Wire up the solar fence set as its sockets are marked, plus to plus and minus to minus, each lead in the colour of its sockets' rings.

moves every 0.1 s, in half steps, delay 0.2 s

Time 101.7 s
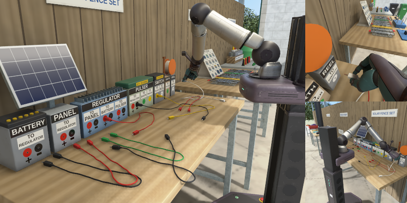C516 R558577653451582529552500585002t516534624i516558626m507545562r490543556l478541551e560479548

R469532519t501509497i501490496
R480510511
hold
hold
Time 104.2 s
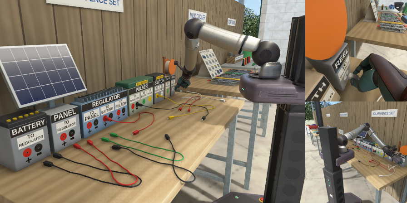C516 R546591661450582528549500587002t515535624i516558626m507545562r490543556l478541551e556492554

R478498505t504523491i503475489
R478498505t506525489i502472486
R480498503t507526489i503471486
Rt508526489
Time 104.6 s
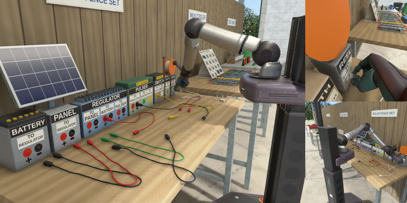C516 R545590661450582528549500587001t513536624i518558626m507545562r490543556l478541551e556492555

Rt509526489i505472486
hold
hold
R493500498t505514496i502485495
R499498496t499500500i499500500
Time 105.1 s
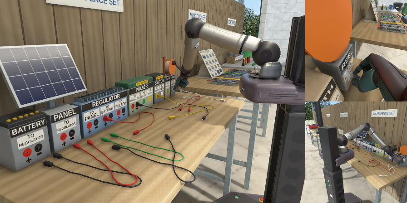C516 R544590662450582528549500587001t512536624i516558626m507545562r490543556l478541551e556492555

R503498495t500498500i500502500
R508498494t500496500i500503500
R512494493500498500500t502491500i500507499m500500502r500499502l500499502
R515490490t502493501i499507499m500499507r501497503l501497503
R520484487t502496500i499505499m500499505r500498506l501498505
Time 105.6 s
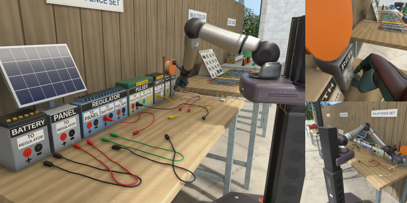C516 R544590661450582528548500587005t512533624i515562626m507545562r490543556l478541551e556492555

R527478479t502499500i500501500m500498505r500499504e498482478
R538468452i500499500m499500505l500500503e492474455
R547462424r500500502e488470430
R543468410500492500500m500501504r500500502l500500502e486474424
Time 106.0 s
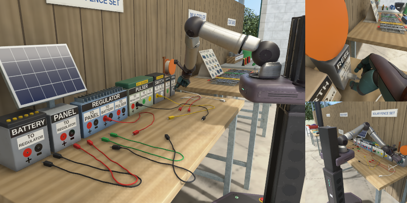C516 R547588659450582527548500588014t514527624i515569625m507543568r490540561l479539556e556490553

R532478411500480500500r500500502e486486434
R517490425500468500500r500500502l501500502
R511496437500460500500r500500502
R509500447500454500500r500500502l500500501
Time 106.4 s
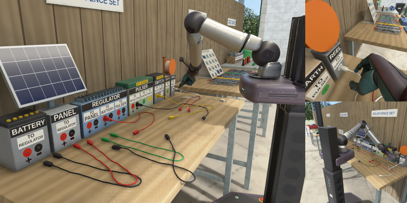C516 R553583646449582525544500590014t515527624i515568625m506543574r490540564l478539558e554486542

R509500450498452501500
R507500451498452501500e502508519
R507500451498452501500
R506500449500452500500
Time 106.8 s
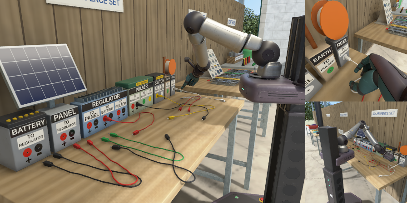C516 R555583636445582514524500597014t515527624i515568625m507543574r490540566l479539560e553486540

R504500451500452500500
R506500449500454500500e504510525
R504500451498454501500e504510525
R506500449498452501500e503514526
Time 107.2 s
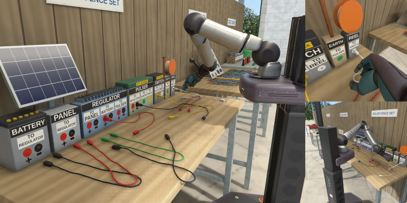C516 R555583626443582496492500600014t515527624i515568625m507543574r490540566l478539560e554487543

R504500451498452501500
R504500451498452501500
R503500449501452502500
R503500449501452502500
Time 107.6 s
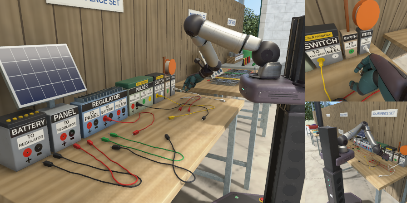C516 R556583618446582482468500595014t515527624i515568625m507543574r490540566l478539560e554489547

R503500449500452500500e498518514
R504502451498452501500e496522514
R503502449498452501500
R503504449498452501500
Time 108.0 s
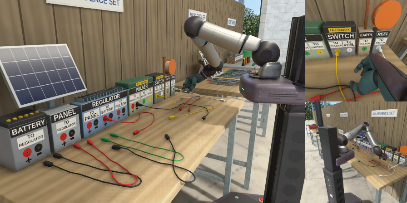C516 R556583609453582468443500582014t515527624i515568625m507543574r490540566l478539560e555491551

R502506448500454500500
R503508449500454500500
R500510449500452500500
R501512450498452501500
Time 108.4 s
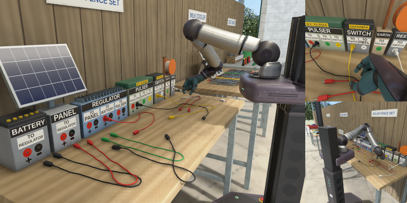C516 R557584599465582454420500560014t515527624i515568625m507543574r490540566l478539560e554494552

R501514450498454501500e495512497
R503514452498460501500e501498502
R502516455500468500500e500496497
R503514459500478500500
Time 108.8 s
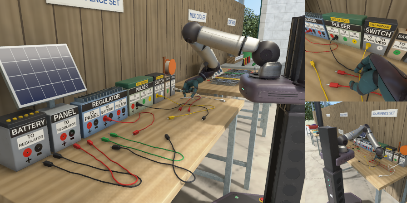C516 R558586590479582446407500536014t515527624i515568625m507543574r490540566l478539560e553497552

R503514465
R501508476
hold
R503500498
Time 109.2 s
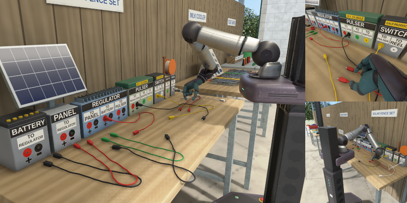C516 R558589582488582444402500521014t515527624i515568625m507543574r490540566l478539560e553496551

hold
hold
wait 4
R497504487
R494512474
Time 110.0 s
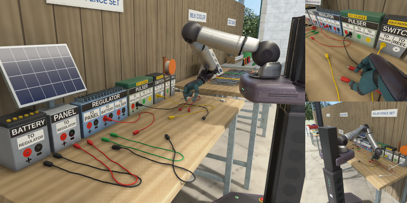C516 R558590581488582443402500521014t515527624i515568625m507543574r490540566l478539560e553497550

R492528458500498500500
R490544452500496500500
R493552462
R497550477
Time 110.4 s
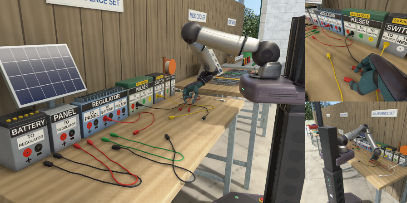C516 R557592576488582443402500521014t515527624i515568625m507543574r490540566l478539560e552497548

R501538492
R502524499e495522504
Re496514498
hold
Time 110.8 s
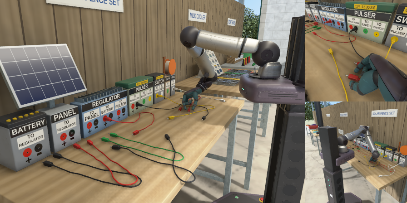C516 R556600573489582443402500519014t515527624i515568625m507543574r490540566l478539560e550502548

R502500499
hold
hold
Rt500504500i500495500
hold
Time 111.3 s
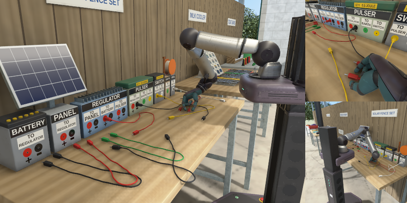C516 R556601573489582443402500519014t515527624i515568625m507543574r490540566l478539560e550504548

Ri500495500
Rt500503500i501495500
Rt500503500i501495500
Rt500503500i501495500
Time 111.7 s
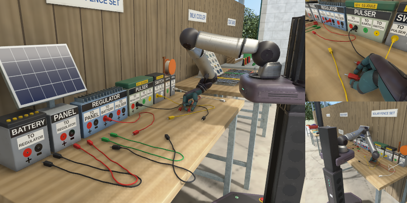C516 R556601573489582443402500519008t515530624i515563626m507543574r490540566l478539560e550504548

Rt499503500i500495500
Rt500502500i500497499
Rt500508497i501491496m500500498r500500498l501501498
Rt501515495i503485494m500500497r500500497
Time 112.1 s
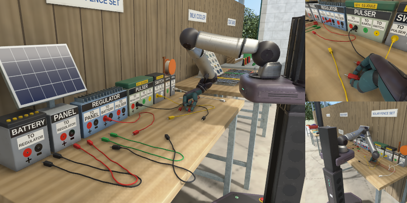C516 R556601573489582443402500519004t515532624i516559626m507543574r490540566l478539560e550504548

R502492499t501514495i502487495m500500497r500500497l501500497
R501478502t501508498i501493498m500500497r500500497l501500497
R502456506m500500497r500500497
R503436513501504502500m500500497r500500497l500500498
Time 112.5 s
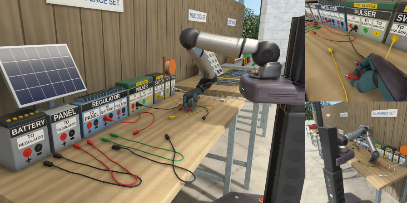C516 R556601573489582443402500519002t515533624i516557625m507544571r490540563l479540557e550503548

R501424520501514502500m500500497r500500497l500500498
R497422522500530500500e514434476
R484432512500540500500m500500497r500501497l500501498e511432456
R467446493500546500500e509434434
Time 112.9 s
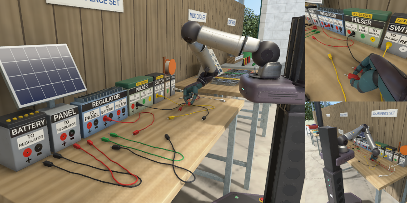C516 R556590575486582444403500524003t515533624i516558625m507544567r490540559l479540554e551496546

R450464473500548500500m500500497l500501498e508436414
R442478459500548500500e510442400
R440488453500550500500m500501498r499501499l500501499e514448392
R439494449500548500500e520452387
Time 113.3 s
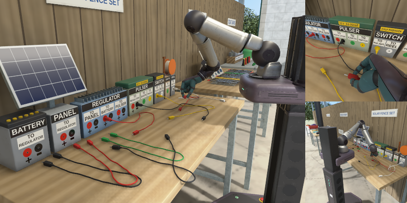C516 R549582574472582450413500549003t515533624i516558625m507544564r490541557l479541552e553485537

R442498449500548500500i501491497r500502499e524456386
R441500448500548500500t501510497i502489496e532460383
R442498449500550500500t501513496i502488495e538464381
R441498448500550500500t502515495i503486495e547470379
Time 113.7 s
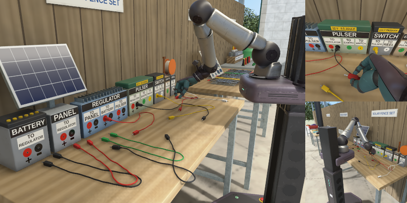C516 R538581566459582460430500572003t515533624i516558625m507545563r490543556l478542551e556476518

R441498448500550500500t502517494i503485494
R441500448500548500500t503518493i503483493
R439498449503548500500
R439500449502548499500
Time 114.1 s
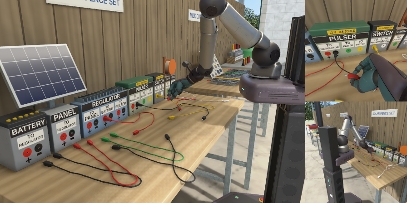C516 R529581559450582471451500587002t515534624i517557625m507545563r490543556l478542551e563471498

R438500447500550500500t503517494i502482492
R438500447500550500500
R438498447500550500500
R438500447500548500500
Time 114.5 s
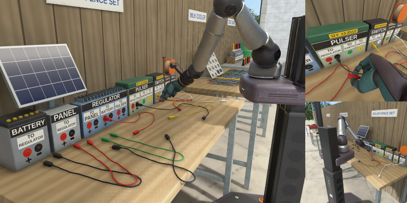C516 R518581551445582487477500597002t515535623i518558625m507545563r490543556l478542551e572472479

R436498446500548500500t503514495i499485494
R436500446500548500500t503508498i498491497e531612417
R436500446500548500500t503507498i499492497e518608439
R439500446500550500500t503510497i501490496e501596466
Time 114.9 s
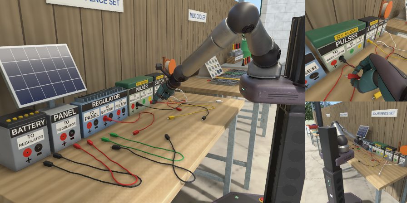C516 R506581542443582503506500600002t515534623i518557625m507545563r490543556l478542551e581486459

R441500448500550500500t503512496i502488495
R442500446500550500500t502514496i502486495
R436506441502540499500t502516495i503484494
R424516433502526499500t502518494i503483493
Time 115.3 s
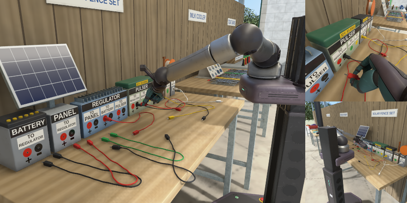C516 R494581532447582521538500593002t517534624i516558625m507545563r490543556l478542551e582503451

R420532444t502514495i503485494
R426548472500504500500t501512496i502487495
R440550499t501510497i502489496
R456536515498500501500t502512496i502487495
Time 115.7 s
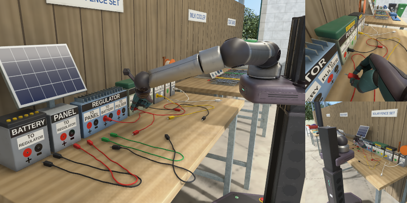C516 R483584523451582530551499586002t516534624i516558625m507545563r490543556l478542551e575514455

R471518515t501511497i501489496
Rt501507498i501493498
hold
hold
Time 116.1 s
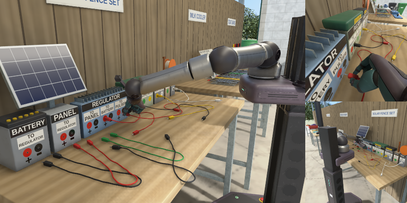C516 R473591523451582530552499585003t516534624i516558625m507545563r490543556l478542551e567521462

Rt501507498
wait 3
R501496502
R501496504
hold
hold
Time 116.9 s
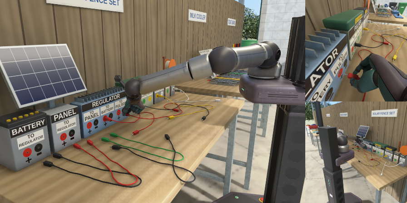C516 R473591523451582530552500586003t516534624i516558625m507545563r490543556l478542551e567521462

hold
R495498504496502495500
R489496509495504491500
R486496511
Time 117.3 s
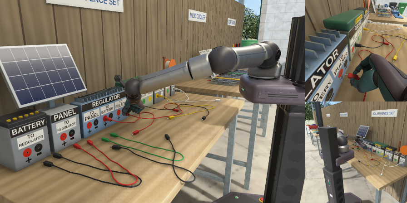C516 R473591524451582530552500586003t516534624i516558625m507545563r490543556l478542551e567521463

R487496510
R491498507
R492498506
hold
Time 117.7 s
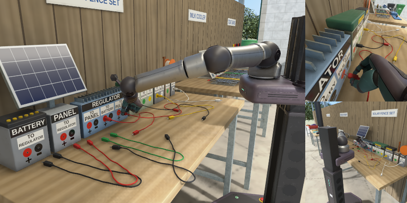C516 R471591525455584529553499585003t516534624i516558625m507545563r490543556l478542551e563521467

hold
hold
R497498505t500508498i501490497
R492498506t500510497i501488496
R487498510t501512496i502487495
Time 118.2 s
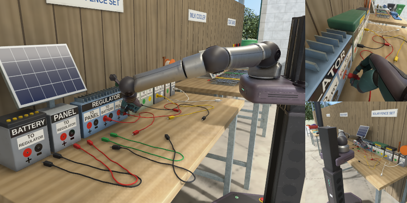C516 R470591526455584529553499585003t516534624i516558625m507545563r490543556l478542551e562521468

R485498510t503515495i503484494
R483498511498500501500t504517494i503481492
R483498508t504520493i504479491
R483498511t505522491i505476489
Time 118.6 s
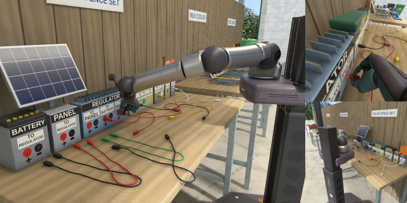C516 R468590526455584529553499585002t514534624i516558625m507545563r490543556l478542551e561522470

R483498508t505524490i505474488
hold
hold
Rt507522491
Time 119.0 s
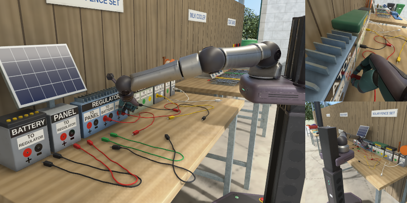C516 R466590527456585529554499584001t513536623i516558625m507545563r490543556l478542551e559522472

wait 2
R494500505t504512496i502486495
R495500504t500501500i500499500
R500498503t500498500i500502500
R506498501t501496500i500503500
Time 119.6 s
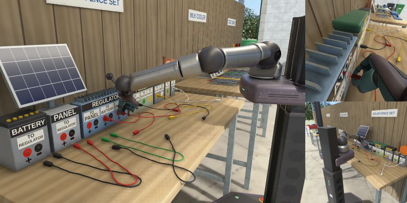C516 R466590527456585529554499584001t512536623i516559626m507545563r490543556l478542551e559522473

R521500491502498503500t501495500i500503499
R538502483502496506500
R550504476503494508500t501498501i499502500m500500502r500499502l500499501
R550504476503494508500t502498501m500499507r500498506l501498505
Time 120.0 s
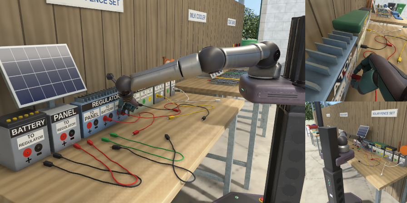C516 R466590527454584529553500585008t512531623i515563625m507545563r490543556l478542551e559522472

R536502484i500501500m500499505r500499504l500499504
Rm499499507r500497504l500499503
Rm499500505r500498504l500500502
R501498502500498500500t501499500m500500505
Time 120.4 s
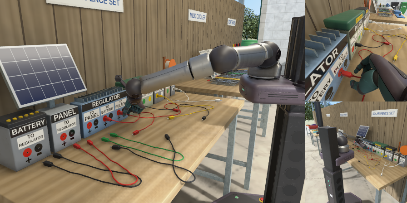C516 R473591523450582529550500587010t514529624i515565625m507544568r490541561l478540555e567520462

R503498500l500500502
R503498500r500500502
Rr500501501l500500502
Rt500504500i500496500r500501501l501499502
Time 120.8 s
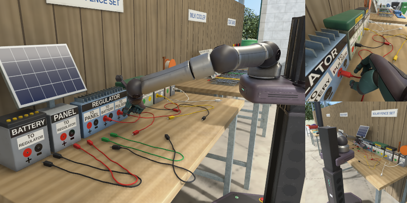C516 R474591523450582529550500587011t515528624i515566625m507543574r490539564l478540557e568520461

R500498503
R498498504i500495500
Rt500503500i500495500
Rt500503500i501495500
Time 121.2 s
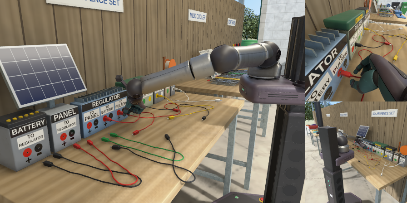C516 R474591523450582529549500587007t515531624i515563625m507543574r491540566l479539559e568520461

R501498502t500503500i501495500
R501498502t500503500i501495500
R500498503t500503500i501495500
R495498504t500503501i500500499
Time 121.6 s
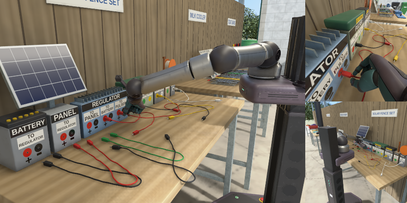C516 R473591523450582529549500587000t515535624i516557626m507543574r491540566l479539560e568520462

R489498506t500504500i500501499
R485498510t500504499i500493498
R483498511t501513495i503481494m500500498r500500498l500501498
R479496512t503522490i505472488m500500497r500500497l501500497
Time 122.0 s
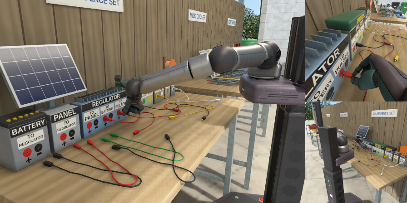C516 R472591524450582529549500587000t515538625i516556625m507543574r491540566l479539560e567521462

R473496514t504526488i506469485m500500497l501500497
R470498514t503520491i505475489m500500497r500500497l500500497
Rt502512495i503482492m500500497r499500497
R476502509500498503500t501506498i502487495m500500497l500501498
